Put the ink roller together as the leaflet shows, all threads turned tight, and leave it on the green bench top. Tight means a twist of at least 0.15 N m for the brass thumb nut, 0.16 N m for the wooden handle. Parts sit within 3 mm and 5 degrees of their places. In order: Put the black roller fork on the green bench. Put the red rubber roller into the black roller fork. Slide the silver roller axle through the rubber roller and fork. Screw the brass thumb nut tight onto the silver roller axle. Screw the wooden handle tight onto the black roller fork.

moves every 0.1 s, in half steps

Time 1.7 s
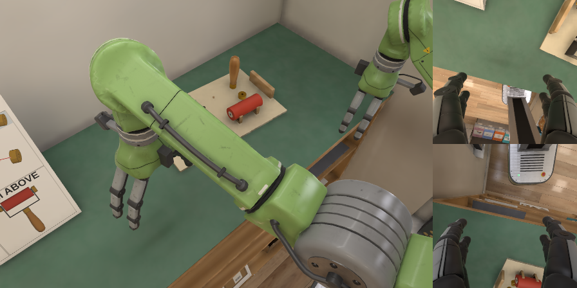C553 R593648389500600500444500417126t518426647i518574647m482574647r482426647e640611333 L477625324500600500556500583126t518574647i518426647m482426647r482574647e539581282

R502498499 L502498499t500499500i500501500m500501500r500499500
R510502508505496497500t500506500i500494500m500494500r500506500 L492504493498494504500t500494500i500506500m500506500r500494500
R519508524511490491500t500512500i500489500m500489500r500511500e502500499 L477514484494488513500t500488500i500512500m500512500r500488500
R532514546522482482500t500511500i500489500m500489500r500511500e500502500 L455524471488476523500t500489500i500512500m500512500r500488500e499514498
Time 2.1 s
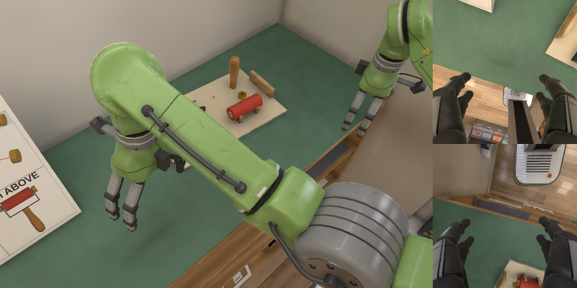C553 R596649393504600505448507415114t518435647i518565647m482565647r482435647e640611333 L473627322494600496551506586114t518565647i518435647m482435647r482565647e539582282

R544516572534472475500t500509499i500489499m500489499r500510499 L432532459484466537500t500491500i500511500m500511500r500489500
R548510595544462468500t500506500i500489500m500489500r500511500 L410530446484456551500t500494500i500511500m500511500r500489500
R549500615551452461500t500505500i500489500m500489500r500511500 L394524437485450566500t500495500i500511500m500511500r500489500
R538484624557446455500t500505500i500488500m500488500r500512500 L386508439490452578500t500495500i500511500m500511500r500489500
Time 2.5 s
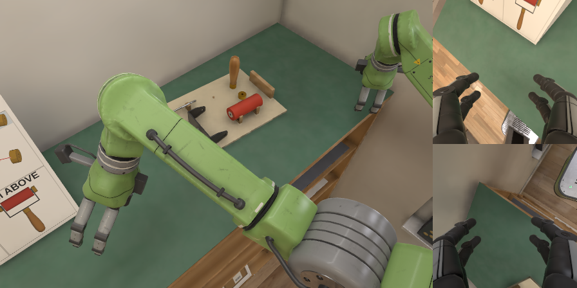C553 R606650415521589540481544412093t518443647i518552647m482552647r482448647e641615333 L452633310461590478513529595092t518556647i518448647m482448647r482552647e539590282

R521468624558444452500t500507500i500489500m500489500r500511500 L388488443495460586500t500493500i500511500m500511500r500489500
R501450617558442452500t500508500i500489500m500489500r500511500 L398460456499474593500t500492500i500511500m500511500r500489500
R484438607558440452500t500509500i500489500m500489500r500511500 L410438469500488595500t500491500i500512500m500512500r500488500
R463428591557440451500t500509500i500495500m500495500r500505500e504510495 L428418491497506594500t500491500i500512500m500512500r500488500e529564483
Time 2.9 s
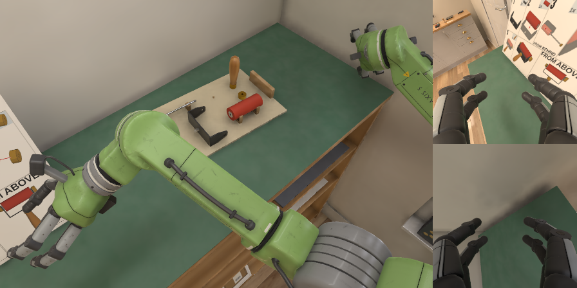C553 R605639441522557579535571439069t518453647i518539647m482539647r482461647e641619333 L429622302419550468478526594069t518546647i518462647m482462647r482538647e542602280

R445422576557442451500t500509500i500496500m500496500r500505500e502510499 L446400515491524591500t500491500i500512500m500512500r500488500e519540489
R424416556557442451500t500508500i500498500m500498500 L473398541474538582500t500492500i500512500m500512500r500488500
R404412538555442452500t500501500i500492499m500492499r500508499 L497398567458548571500t500490500i500513500m500513500r500487500
R392416517553444453500t500510498i500481496m500481496r500519496 L518416578442546559500t500488500i500506500m500506500r500494500
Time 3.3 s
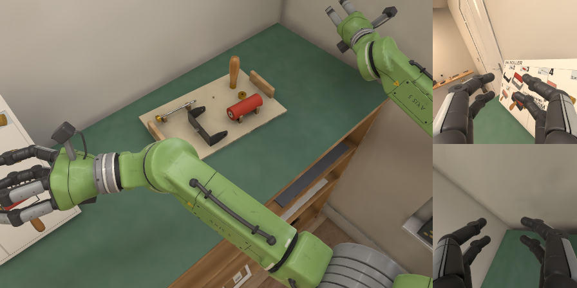C553 R587620453498518598576565490056t518461647i518533646m482533646r482467646e640621334 L423600313401495490489537592043t518535647i518476647m482476647r482524647e549610276

R388416498553448455500t500502500i500498500m500498500r500502500 L531426581431540552500t500488500i500506500m500506500r500494500
R388416482554454454500t500502500i500506501m500506501r500494501 L539448583422536545500t500487500
R389418468555458452500 L545466585418532541500t500496499i500509498m500509498r500491498
R390422455557462451500 L548498590418532534500t500489496i500519493m500519493r500481493
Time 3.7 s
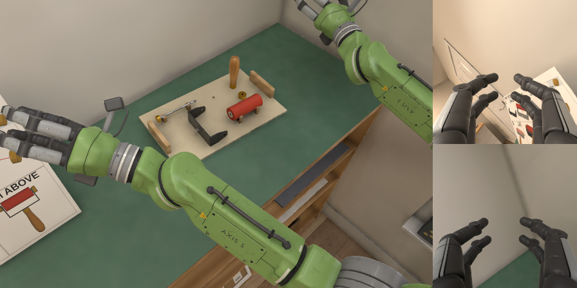C553 R562602449468487594589530535054t518464646i518535647m482535647r482466647e638622336 L432590332408469525490578561024t518523646i518483646m482483646r482517646e553615273

R391426443557466451500 L548528597417536525500t500497499i500503499m500503499r500497499
R393430435559470450500 L549556596437546507500t500499501i500494502m500494502r500506502
R395436427560472451500 L552572590464556482500
R397442419561474450500 L561560580494562462500t500501501
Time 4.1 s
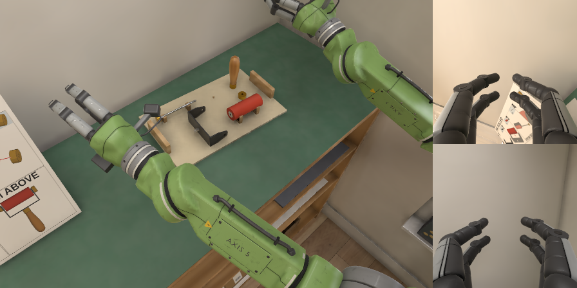C553 R539588434441468574581479555055t518464646i518536647m482536647r482464647e634623338 L442603353424486563508595530022t518520647i518482647m482482647r482518646e554620271

R399446411562476452500 L567536572520562447500
R403454406567478452500 L576516562533562437500
R409462403570482450500 L582502554533560434500i500499500m500499500r500501500
R416476408574488448500 L592506546519560433500
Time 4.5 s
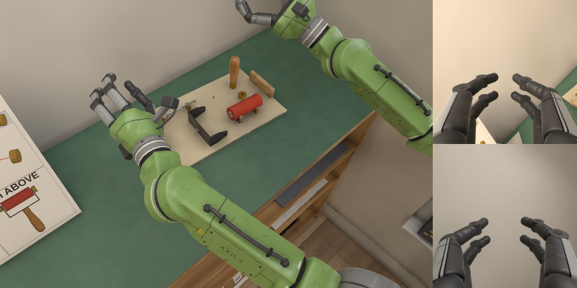C553 R518580414420463548557429540055t518464646i518536647m482536647r482464647e629625341 L459607367454498589561572534024t518520647i518480647m482480647r482520647e553620271

R425488414576492448500 L600524537498562434500
R432502424579496449500 L599544519478556434500
R439512431580498451500 L587556498463546433500
R444522436581500453500 L572564477452530433500
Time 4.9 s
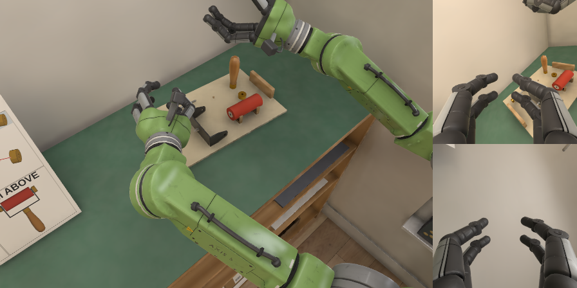C553 R503582399408474528525404491055t518464646i518536647m482536647r482464647e624626343 L479619370493527596594535497024t518520647i518480647m482480647r482520647e550616271

R447528441581500453500 L555564459441516435500
R450536446581498453500 L537564437434502439500
R455544450579496454500 L520560419428488445500
R455554447577490453500 L505552405424474454500
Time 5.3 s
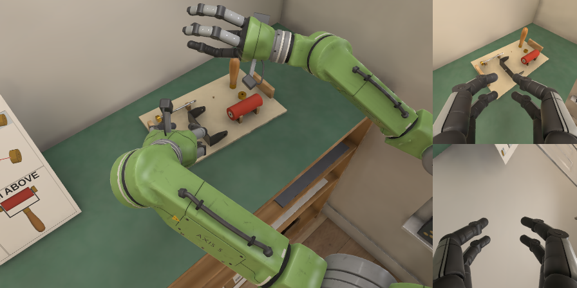C553 R492592387402493517495422437055t518464646i518536647m482536647r482464647e618625344 L486634355511567574599489495024t518520647i518480647m482480647r482520647e546610272

R457560446575486449500 L491542394421464463500
R458570436569478448500 L483528383421456472500
R462582423557470443500 L474514376424448482500
R472590412548464440500 L469500379430446492500
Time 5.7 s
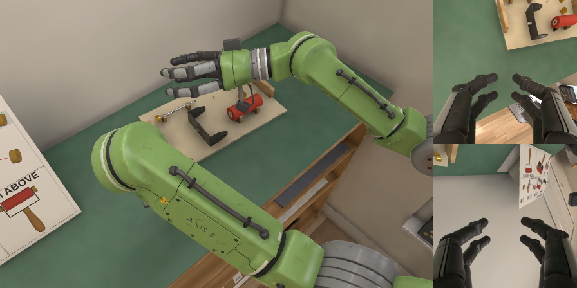C553 R483609372404527503487465407055t518464646i518536647m482536647r482464647e611622344 L482640329507594532590480538024t518520647i518480647m482480647r482520647e543602274

R486596409543460435500 L469488388437448500500
R504596416541456432500 L475480410449458504500
R524588426540452430500 L484482433464470505500e491482508
R544574440539450431500 L491486461477482504500
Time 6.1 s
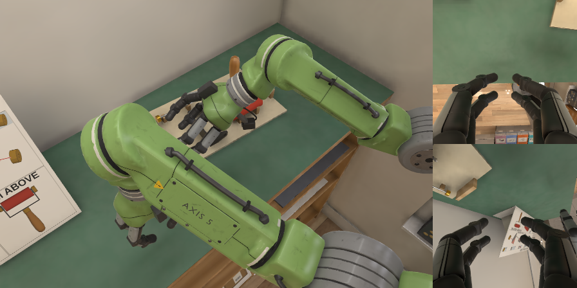C553 R485630355429570491510497401055t518464646i518536647m482536647r482464647e601617343 L476637311501600503576498565024t518520647i518480647m482480647r482520647e542596274

R559556454537450432500 L498492485
R572536469534446431500
R580510483532442432500
R580488498527442440500
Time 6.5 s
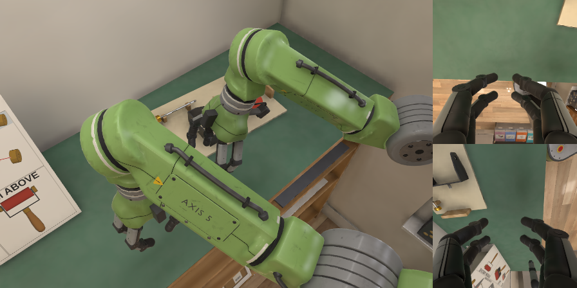C553 R502638349473596493550507414055t518464646i518536647m482536647r482464647e591608341 L476637310500600500575500566024t518520647i518480647m482480647r482520647e541595275

R570470508524446449500
R553464515517454462500
R537466516510464473500
R522478510504480484500
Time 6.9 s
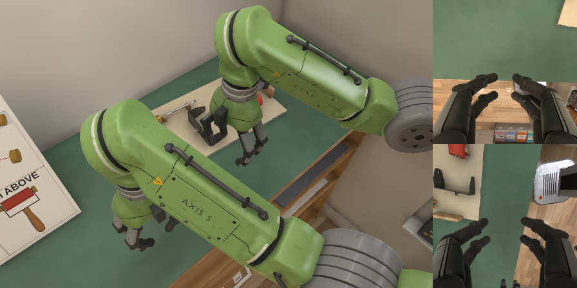C553 R512631352498600500575501434055t518464646i518536647m482536647r482464647e585597341 L476637310500600500575500566024t518520647i518480647m482480647r482520647e541595275

R512490505
R505496501501498497500
Re503486501
hold
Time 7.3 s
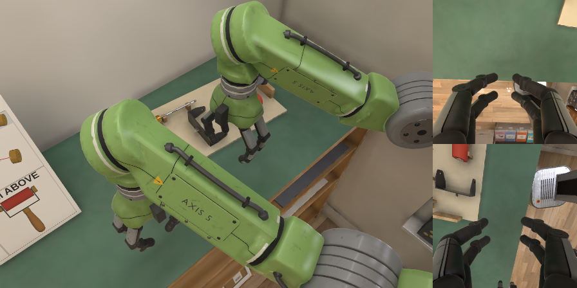C553 R513631352500600500576500435055t518464646i518536647m482536647r482464647e584595341 L476637310500600500575500566024t518520647i518480647m482480647r482520647e541595275

hold
R504500500
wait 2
R507498500 L504498500
hold
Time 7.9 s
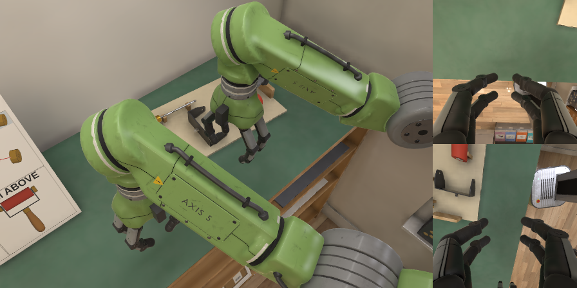C553 R513631352500600500576500435055t518464646i518536647m482536647r482464647e585594341 L476637310500600500575500566024t518520647i518480647m482480647r482520647e542595275

R506498499
L504498500
hold
B501499499
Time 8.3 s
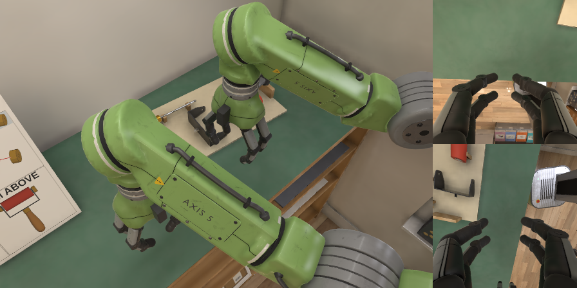C553 R513631352500600500576500435055t518464646i518536647m482536647r482464647e585595341 L476637310500600500575500566024t518520647i518480647m482480647r482520647e542595275

B506495493
B516486482
B527476469
B536468459
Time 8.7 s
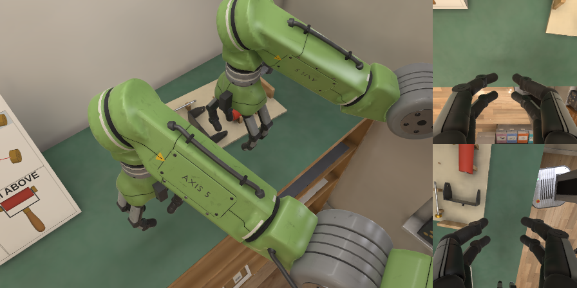C553 R515630364500600501573501432055t518464646i518536647m482536647r482464647e586595351 L476636324500600501578499562024t518520647i518480647m482480647r482520647e539595287

B541463452
R502504511 B543462451
B540465454
B533470461
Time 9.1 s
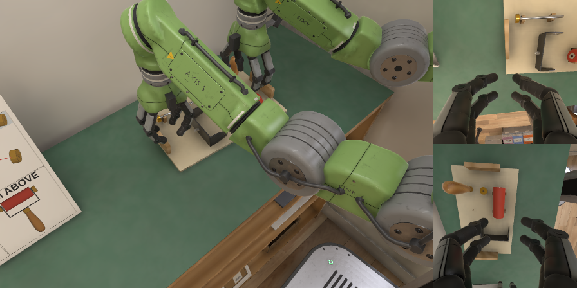C553 R523632406501600499563499422055t518464646i518536647m482536647r482464647e591595379 L478638372500600499586500551024t518520647i518480647m482480647r482520647e536595323

B524478472
B512489485
hold
hold
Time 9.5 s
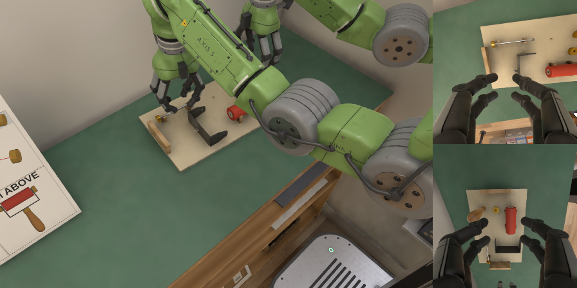C553 R529631419500600499558500419055t518464646i518536647m482536647r482464647e595595389 L483637387500600499589501546024t518520647i518480647m482480647r482520647e537595336

hold
L499500503
hold
hold
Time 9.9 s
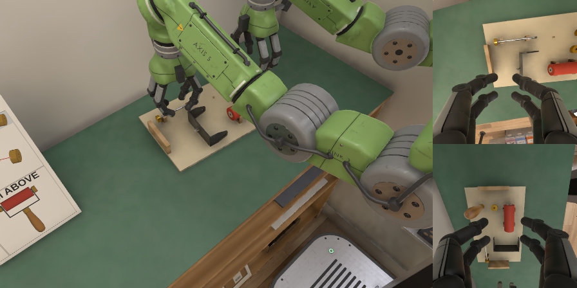C553 R528631417501600500558500419055t518464646i518536647m482536647r482464647e595595390 L481637386500600500589500546024t518520647i518480647m482480647r482520647e536595336

hold
hold
hold
hold
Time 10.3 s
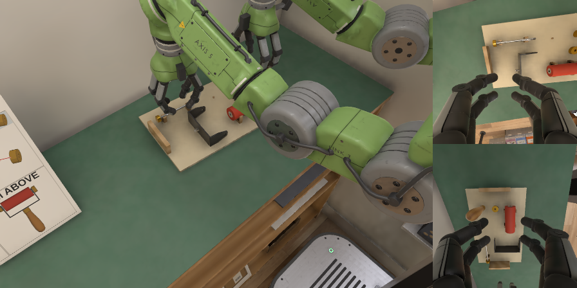C553 R528631418500600500558500419055t518464646i518536647m482536647r482464647e595595390 L482637386500600500589500546024t518520647i518480647m482480647r482520647e537595336

hold
hold
hold
hold
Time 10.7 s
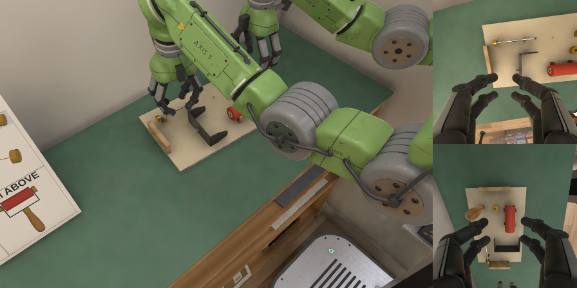C553 R528631418500600500558500419055t518464646i518536647m482536647r482464647e595595390 L482637386500600500589500546024t518520647i518480647m482480647r482520647e537595336

hold
R501512490 L513506502500498500500
R497530483e500514493 L523518507500494500500
R493554472500502500500e505518485 L538536517500490500500
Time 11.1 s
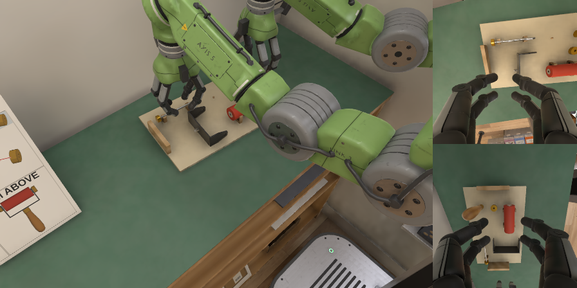C553 R527634416501600500558500419055t518464646i518536647m482536647r482464647e595596389 L484639387500600500588500548024t518520647i518480647m482480647r482520647e538596336

R490572467 L549550525501486502500
R492578470 L547558521500488500500
R494568478 L535552517500490500500
R497548488 L521540508
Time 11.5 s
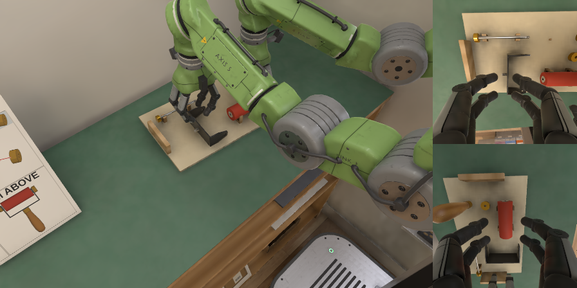C553 R525649410501600500558499418055t518464646i518536647m482536647r482464647e596602385 L492650392500600499583500555024t518520647i518480647m482480647r482520647e543602336

R500528496 L511524503
R502510499 L504510500
R503502498
hold
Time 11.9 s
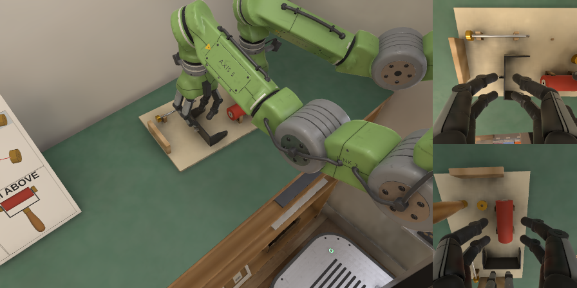C553 R524653410501600500558500418055t518464646i518536647m482536647r482464647e596604385 L493654392500600500583500556024t518520647i518480647m482480647r482520647e544604335

hold
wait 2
R503498501
R501496502
hold
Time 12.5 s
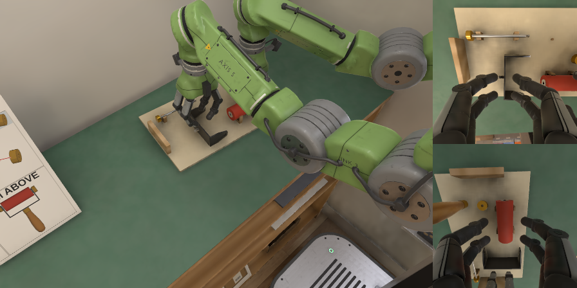C553 R524653410500600500558500418055t518464646i518536647m482536647r482464647e596604385 L493654392500600500583500556024t518520647i518480647m482480647r482520647e544604335

hold
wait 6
R503508498t500501500i500498500m500498500r500502500 L502510496t500499499i500502499m500502499r500498499
R503520498501502502500t500506499i500490498m500490498r500510498 L502522496t500494498i500509497m500509497r500491497
R504534500t500502500i500498500m500498500r500502500 L502534496t500498500i500502500m500502500r500498500
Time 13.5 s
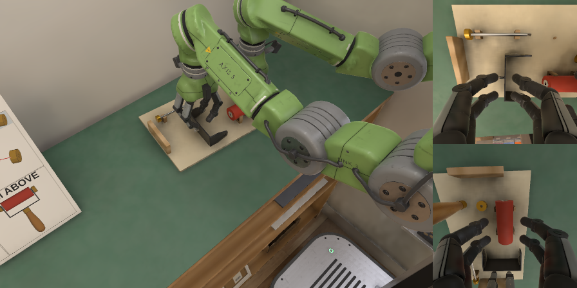C553 R525655410500600500557500418051t518466646i518533646m482533646r482467646e597605385 L493656392500600500583500556020t518518646i518482646m482482646r482518646e544605335

R503540498t500505499i500493499m500493499r500507499 L502538496t500497500i500505499m500505499r500495499
R503538498t500511498i500485497m500485497r500515497 L503534498t500492498i500512496m500512496r500488496
R502526499t500504501i500496501m500496501r500504501 L502524499t500497501i500503501m500503501r500497501
R503514501t500503501i500497501m500497501r500503501 L503510501t500498501i500501502m500501502r500499502
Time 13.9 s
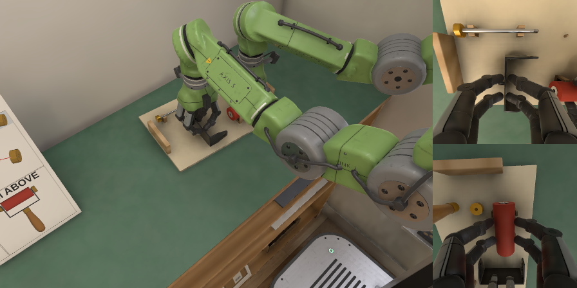C553 R524662410500600500557500418033t518475645i518524645m482524645r482477645e597607385 L493663391500600500583500556004t518511645i518491644m482491644r482509644e545607334

R504510500t500502502i500503502m500503502r500496502 L503504498t500499502i500499503m500499503r500506503
Rt500504500 Lt500496501i500503501m500503501
Rt500501500i500498500m500498500r500502500 Lt500495500i500505500m500505500
Rt500508497i500484495m500484495r500515496 Lt500494500i500505500m500505500
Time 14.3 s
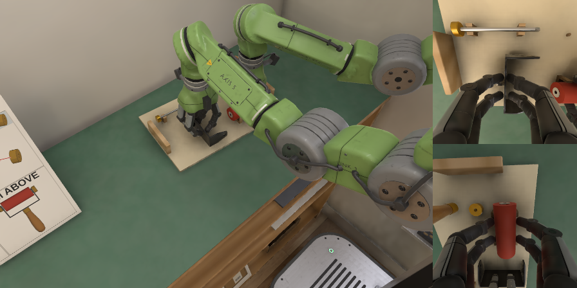C553 R524664410500600500557500418035t518475647i518527647m482527647r482474647e598607385 L493664391500600500583500556002t518509647i518491647m482491647r482514647e545608334

Rt500515494i500473490m500473490r500526491 Lt500496498i500504498m500504498r500495498
Rt500520492i500469487m500469487r500529488 Lt500489494i500515492m500515492r500483493
Ri500471488m500471488 Lt500483490i500525485m500524486r500474487
R502492499 L502488499t500481489i500528483m500524485r500475486
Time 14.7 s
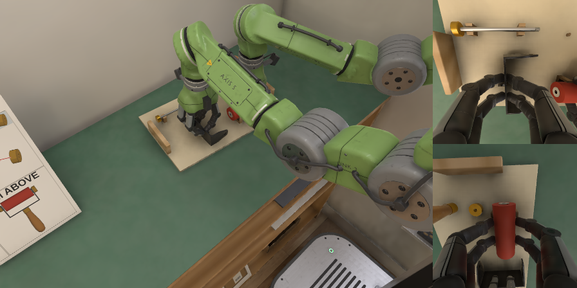C553 R525664410500600500557500418031t518476646i518524646m482524646r482477646e598608385 L493664391500600500583500556000t518507646i518493646m482495645r482509645e545608334

R502484499 L502476499i500527484r500477488
R502468499 L503458501
R504458500 L503446501m500523486r500477488
R504460500 L503450498
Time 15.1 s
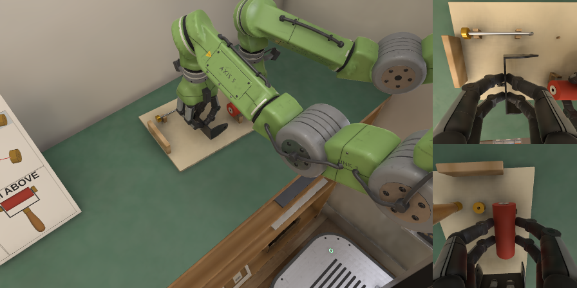C553 R524658410500600500557501418031t518476646i518524646m482524646r482477646e598606385 L493656392500600500583500556000t518507646i518494646m482496645r482509645e545605334

R504470500 L503464498e496490505
R502484499 L502482499e498498504
L502494499500500500500e498498504
L502498499e498498501
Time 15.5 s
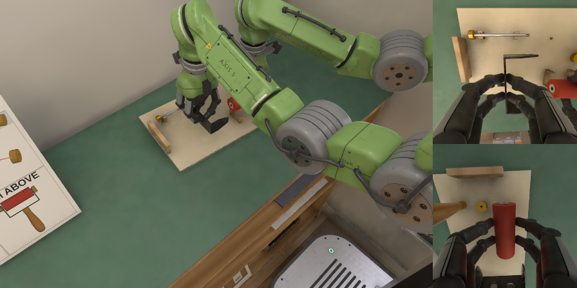C553 R525655410500600500557500418031t518476646i518524646m482524646r482477646e597605385 L493652391500600500583500556000t518507646i518494646m482496645r482509645e544604335

Le498500501
hold
hold
hold
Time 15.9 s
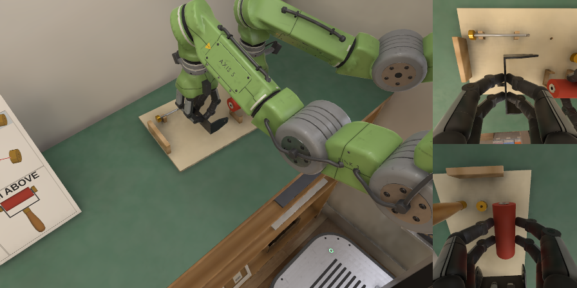C553 R524655410500600500557500418031t518476646i518524646m482524646r482477646e597605385 L493652391500600500583500556000t518507646i518494646m482496645r482509645e544604335

L511498498500514500500
R504498500 L517500497500530500500
R516498500496498498500 L529500495500556500500
R532498500493496495500 L540502493500578500500
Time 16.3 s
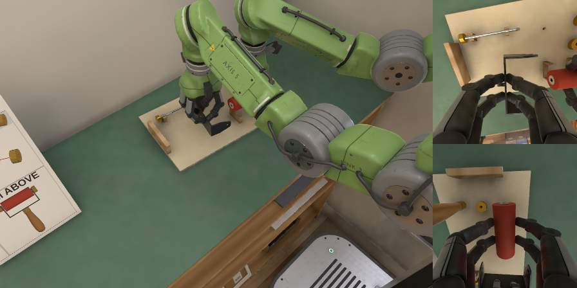C553 R525655410500600499557499418031t518476646i518524646m482524646r482477646e597605385 L496652391500600500593500536000t518507646i518494646m482496645r482509645e546605333

R557500502487496489500 L548502491500590500500
R576500504482494485500 L551502491500596500500e524524486
R587502507478492483500 L548502491500598500500e519530489
R591502505477492481500e516494512 L548504491499598498500e521524488
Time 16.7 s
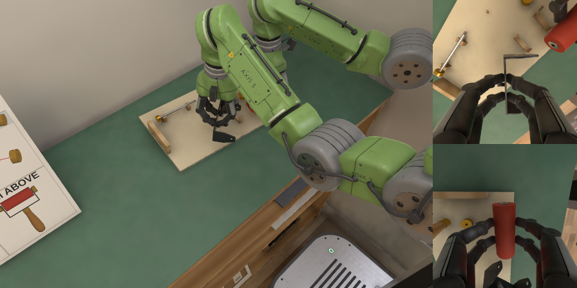C553 R540655410510599488560484422031t518476646i518524646m482524646r482477646e604605387 L506653389500600501595501468000t518507646i518494646m482496645r482509645e552611330

R588504504477492481500 L548504491499596498500
R582504505478494483500 L548504491499596498500
R566502501483496487500 L548504491500596500500
R544498500488496491500 L547502489500598500500
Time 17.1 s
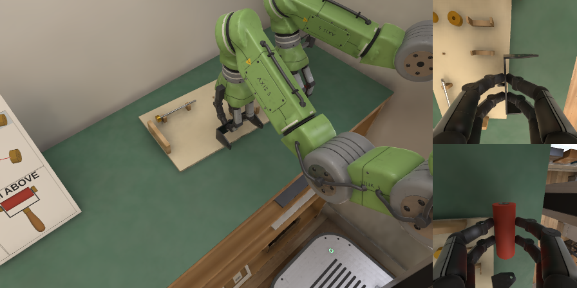C553 R557656411521594474561467428031t518476646i518523646m482524646r482477646e610601389 L516654387500600500550500414000t518507646i518494646m482496645r482509645e557615326

R522498499 L547502489499598498500
L548504491499598498500
Re494468506 L546504492500596500500e524484477
R500498500 L547504489500596500500e524480474
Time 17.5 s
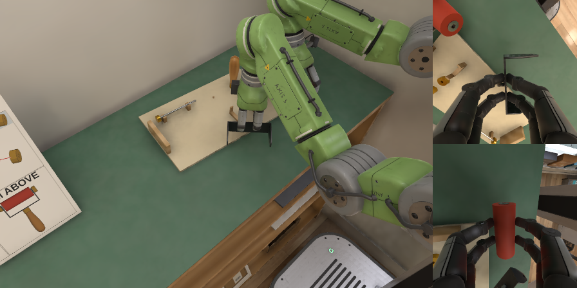C553 R559656411524593472561463430031t518476646i518523646m482524646r482477646e611599389 L526655385500600500480500402000t518507646i518494646m482496645r482509645e562616321

L547502489500598500500m500522487e522490478
L547502489500598500500e518502483
L548504491499598498500e517502481
L548504491499598498500e517502481
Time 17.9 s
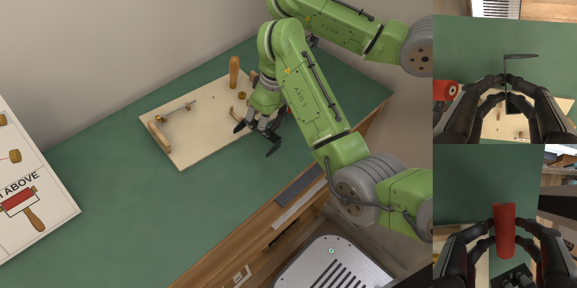C553 R559656411524593472561463430031t518476646i518523646m482524646r482477646e611599389 L536656383500600500420500439000t518507646i518494646m482496645r482509645e567615316

R502498499 L548502491500598500500e515504482
L548504491500598500500e514504480
L547504489500596500500e512504481
L547502489500596500500e512502481
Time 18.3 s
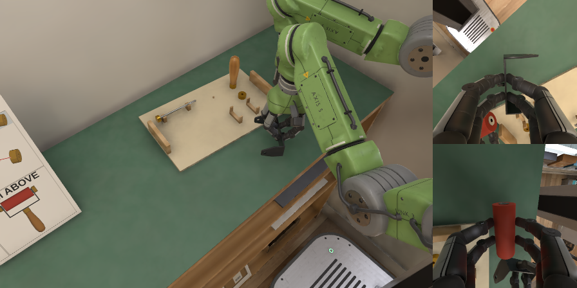C553 R559656411524593472561463430031t518476646i518523646m482524646r482477646e611599389 L545657382500600500400500507000t518507646i518494646m482496645r482509645e570616312

L547504489499598498500e511504482
L546504492499596498500
L539514491500580500500
L529524495500560500500
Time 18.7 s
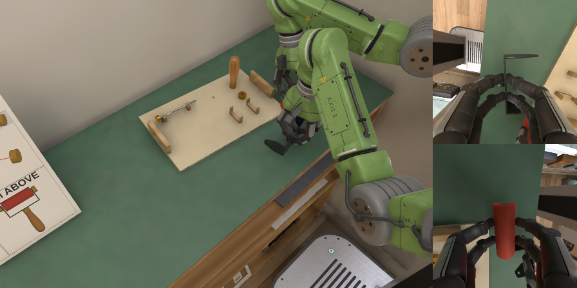C553 R559656411524593472561463430031t518476646i518523646m482524646r482477646e611599389 L554659380500600500426500568000t518507646i518494646m482496645r482509645e572618308

L519532496500536500500
L508532498500516500500t500486493i500521488m500517491r500482491
L503524498t500495498i500508497m500506498r500494498
L501514497502500499500t500501500i500499500m500499500r500501500
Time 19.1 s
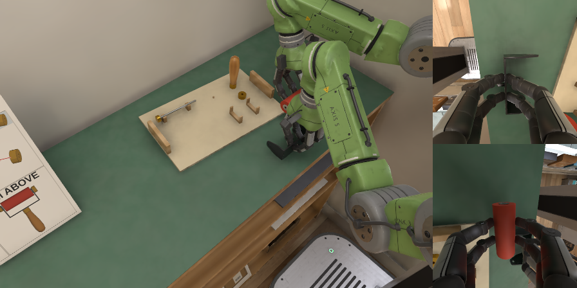C553 R559656411524593472561463430031t518476646i518523646m482524646r482477646e611599389 L557665379500600499439500579000t519507646i518493646m482495645r482509645e573621306

Lt500501500i500499500r500501500
L502500499t500501499i500498499m500499499r500501499
Lt500502499i500498499m500498499r500502499
Lt500506500i500493500m500493500r500506500
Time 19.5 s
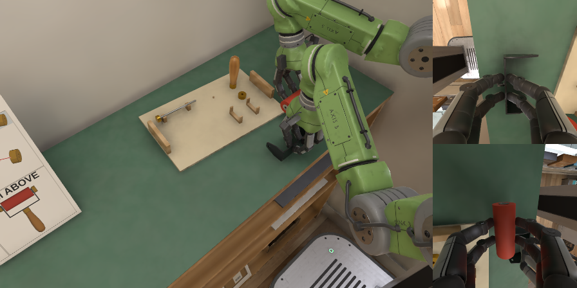C553 R559656411524593472561463430031t518476646i518523646m482524646r482477646e611599389 L557666379500600500439500579003t518509646i518491646m482493645r482511645e573621306

Lt500509500i500491500m500489501r500510501
Lt500507501i500492501r500508502
Lt500504500m500493501r500503501
Lm500497501
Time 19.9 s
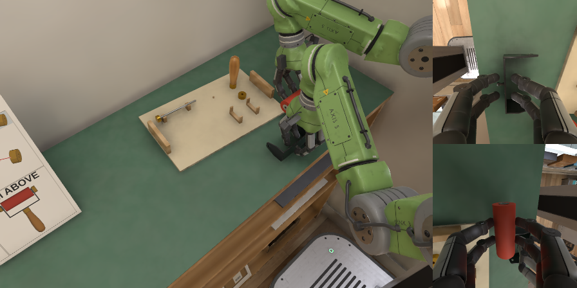C553 R559656411524593472561463430031t518476646i518523646m482524646r482477646e611599389 L557666379500600500439500579020t518518646i518482646m482483646r482520646e573621306

Lt500501500
hold
Li500499500
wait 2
L501496497
L501492497
